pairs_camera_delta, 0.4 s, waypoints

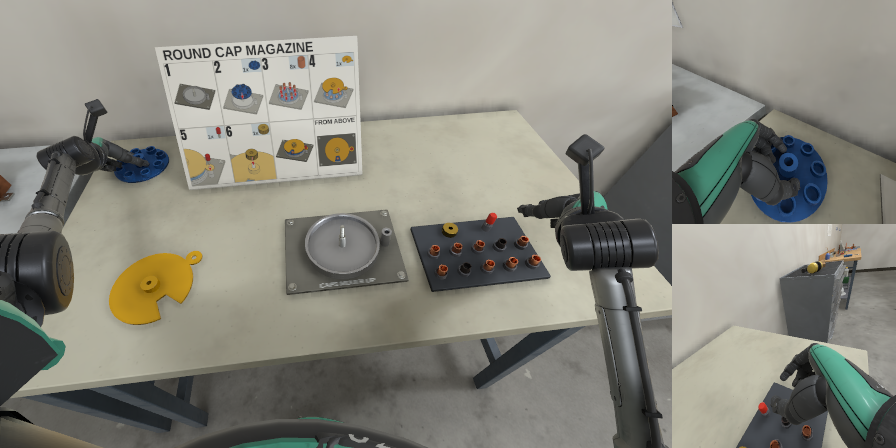R 340 -29 535, -19 -7 98, 96 -22 17, 14, tips 15 26 124, 15 67 125, 6 43 75, -10 40 66, -21 39 60. L -505 -165 794, 36 9 93, 83 42 -36, 27, tips 15 -17 124, 15 -75 125, 6 -44 75, -10 -40 66, -21 -39 59. Base. Head 13 49. Camera 533, -1 -63 -78

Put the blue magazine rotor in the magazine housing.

R: position x=+0 y=+0 z=+0 grip=+1 thumb thumb_x=+0 thumb_y=+0 thumb_z=+0 index index_x=+0 index_y=+0 index_z=+0 middle middle_x=+0 middle_y=+0 middle_z=-1 ring ring_x=+0 ring_y=+0 ring_z=+1 little little_x=+0 little_y=+1 little_z=+0 | L: position x=-1 y=+0 z=+0 rotation rx=+0.0 ry=-0.2 rz=+0.0 grip=-8 thumb thumb_x=+0 thumb_y=-6 thumb_z=+0 index index_x=+0 index_y=+4 index_z=+0 middle middle_x=+0 middle_y=+0 middle_z=+0 ring ring_x=+0 ring_y=+0 ring_z=+0 little little_x=+0 little_y=+0 little_z=+1 | base forward=+0 left=+0 turn_left=+0.0
